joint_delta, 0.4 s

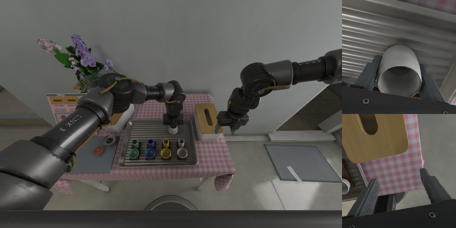R joints 108 35 -122 120 -64 2 -11, 451 -257 162, 0 0 -100, 4 -100 0, 68. L joints 83 -8 -113 61 -67 4 -19, 545 -14 35, 0 0 -100, 0 -100 0, 56. Torso joints 729. Base. Head 0 50. Camera 127 0 671, 64 0 -77, 0 -100 0

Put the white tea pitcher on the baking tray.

L500499500499499500500532 B500500500 E500500
